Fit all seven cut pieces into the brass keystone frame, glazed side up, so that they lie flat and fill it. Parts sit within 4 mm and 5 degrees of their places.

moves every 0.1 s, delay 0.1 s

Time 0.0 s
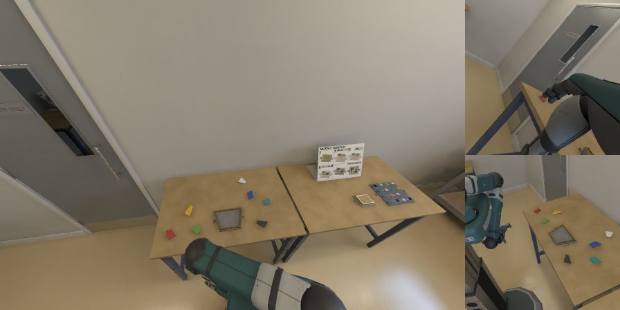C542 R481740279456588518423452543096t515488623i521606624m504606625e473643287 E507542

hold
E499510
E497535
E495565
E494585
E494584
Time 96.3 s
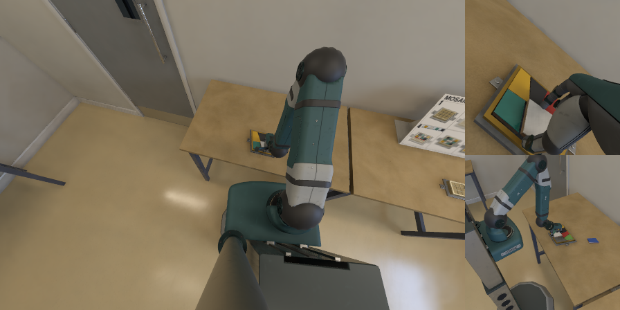C566 R548699354490599505521497598034t515514624i515580625m506545563e551560329 E505566

R500503499502500500500
R499503500
R499502500501500500500
Rt502511499
hold
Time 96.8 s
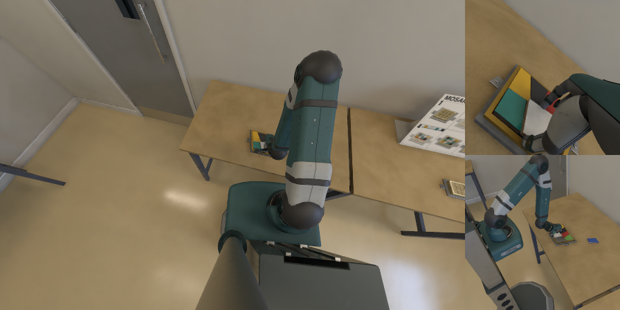C566 R548701354491599509521494597034t515514624i515580625m506545563e551563331 E505566

hold
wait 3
R500500500t500506500i500494500
Rt499500500i500499500
Rt500498500i500502500
Rt500496500i500504500
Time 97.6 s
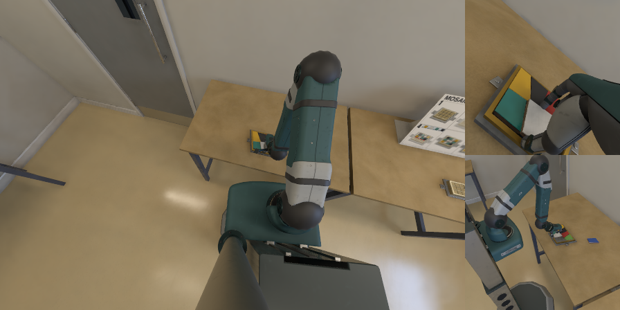C566 R548701354491599509521493597035t516513625i515581625m506545563e551563331 E505566

Rt500490500i500511500m500499503
Rt500487500i500513500m500499507
Rt500490500i500509500m500498508
Rm500499507
Rm500500505
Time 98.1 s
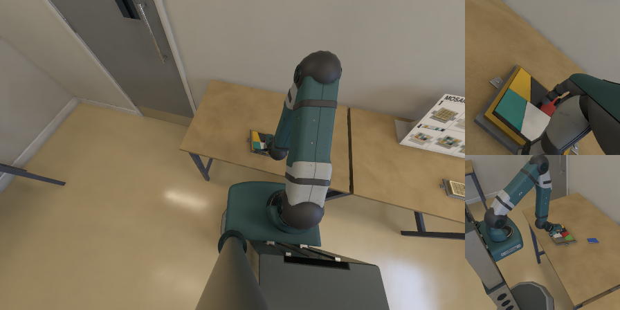C566 R548701354491599509521493597053t516500625i515594626m506543570e551563331 E505566

hold
hold
Rm500500501
R501498501
R503495502
R512492509499502499500
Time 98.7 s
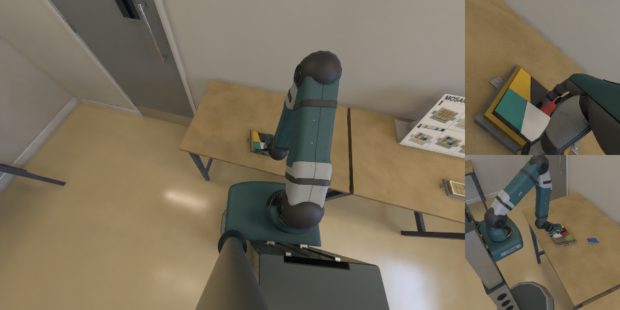C566 R548701354491599509521493597054t516499625i515594626m506543574e551563331 E505566

R525490519499505499500
R537491528499507499500
R545495535498508498500
R550498538498508498500
R552499539498507498500
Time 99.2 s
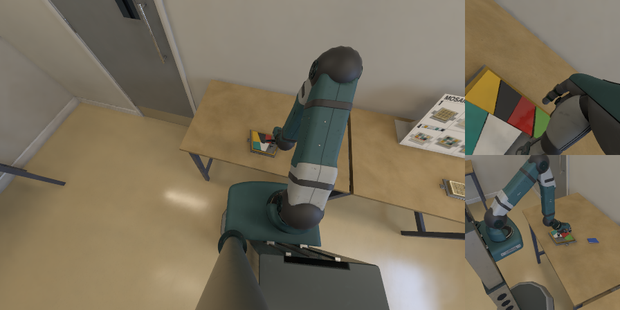C566 R562697365493600507530495595054t516499625i515594626m506543574e559558327 E505566

R552499538498506497500
R552500538498505497500
R550501536498504498500
R545503533498503498500
R536504526499502498500
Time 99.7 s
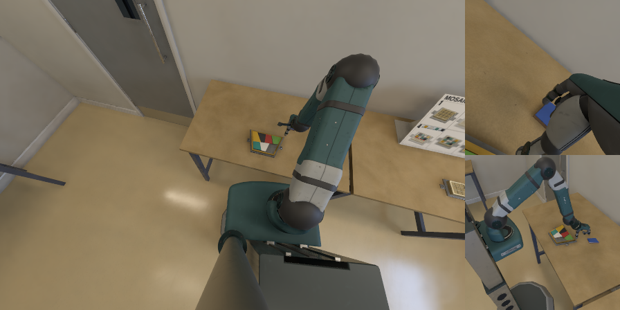C566 R588697385497600503540498592054t516499625i515594626m506543574e571563327 E505566

R525504517500502499500
R515503509
hold
hold
R500500500
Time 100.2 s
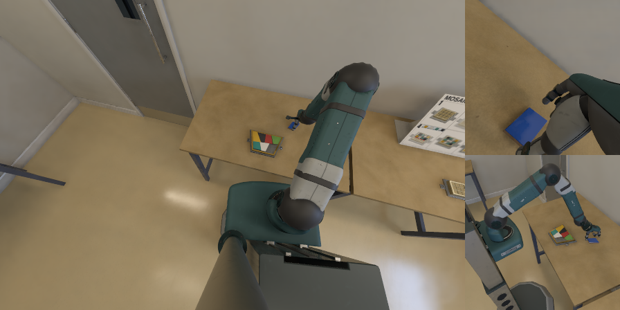C566 R600699394499600502542499591054t516499625i515594626m506543574e575568328 E505566

hold
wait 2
R500503500t499504500i500496500
R500507500
R500511500t500504500i500496500
R500514500t500504500i500496500
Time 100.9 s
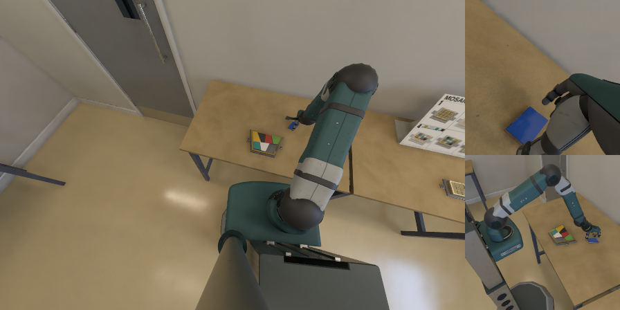C566 R600700394499600502542498591050t515502625i515591626m506543574e576569329 E505566

R500513499t500504500i500496500
R500509500t500504500i500496500
Rt500504500i500496500
R500501500t500504500i500496500
Ri500496500
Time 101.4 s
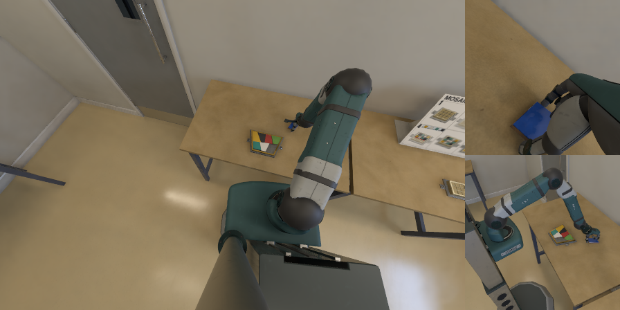C566 R600705394499600502542498591043t515507625i515586626m506543574e576574331 E505566

Rt500503500i500496500
Rt500499500i500499500
Rt500503500i500496500m500500499
Rt501508500i501492500m500500497
Rt501511499i501490499
Rm500500497
R500497500t500511499i500489499m500500497
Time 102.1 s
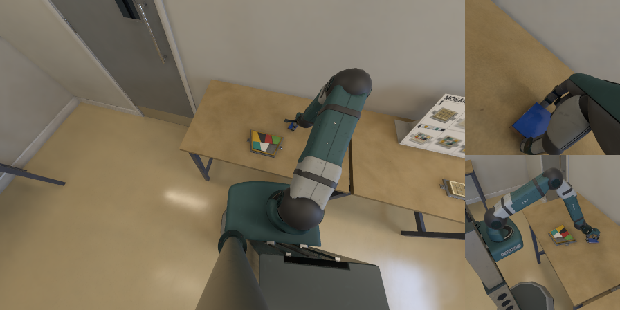C566 R600705394499600502542498591038t515510624i515582626m506543571e576574331 E505566

R500492499m500500497
R497487497m500500497
R493484493500499500500i501489499m500500497
R483483483500498500500
R474486473500497500500m500500497
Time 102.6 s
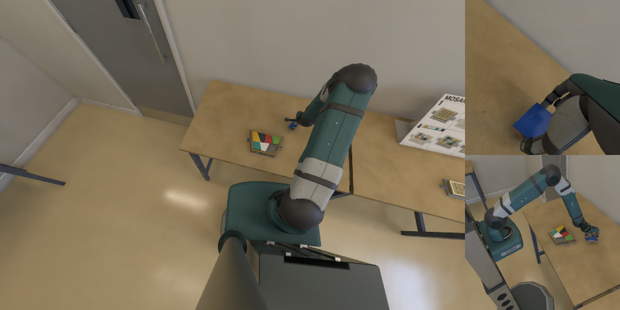C566 R598700392499600503542498591038t515510624i515582625m506543567e575569329 E505566

R467491465499497501500
R462496461499496501500
R460499459500495501500m500501498
R460500459500494500500
R460500460500494501500
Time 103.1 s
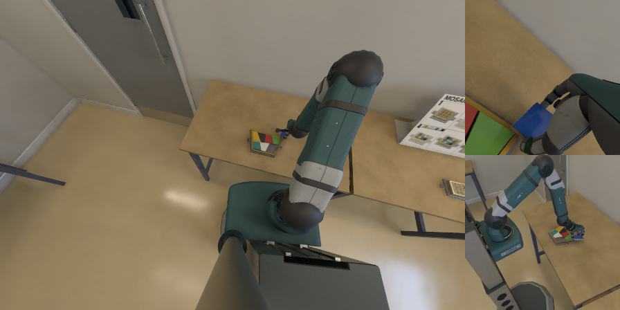C566 R579696372499600503535498594038t515510624i515582625m506544564e568559325 E505566

R461502462499494501500
R465504466499494501500
R469505470500494501500
R477505478500495501500
R485504486
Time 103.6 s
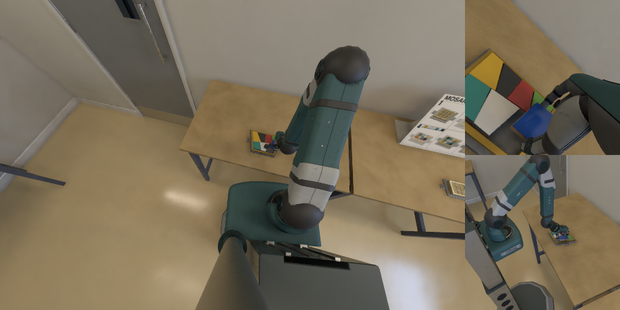C566 R562698354498600503525498597038t515510624i515582625m506544563e560557326 E505566

R492502494
R496500498500499500500
R499500500
hold
hold
hold
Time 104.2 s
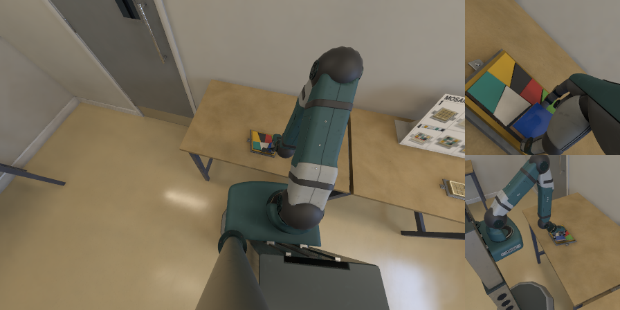C566 R559699352498600502523498597038t515510624i515582625m506544563e558559327 E505566

R500500500
R500501501501501500500
R500503501502501500500
R500503500503501500500
R500503499
R500503499502500500500
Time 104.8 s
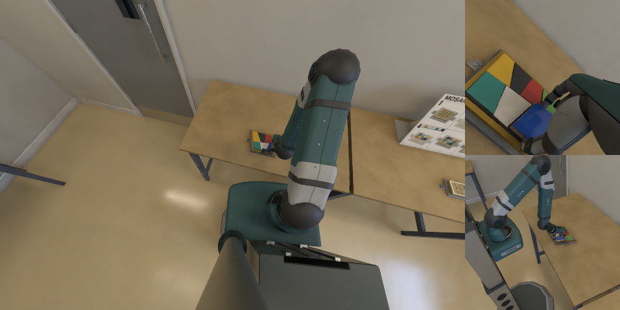C566 R559700352497600505524495597038t515510624i515582625m506544563e559561328 E505566

hold
R500501500
R500501500
hold
hold
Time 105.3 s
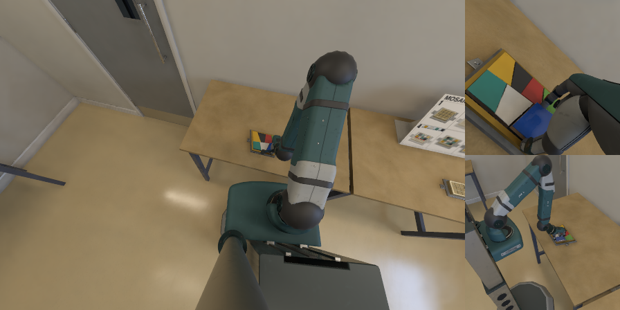C566 R559701352497600507524494597038t515510624i515582625m506544563e559562330 E505566

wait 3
Rt500505500i500495500
Rt500499500i500499500
Rt500498500i500502500
Rt500496500i500504500
Rt500490500i500512500m500499503
Rt500484500i500517500m500500506
Rt500488500i500513500m500498507
Rm500500506
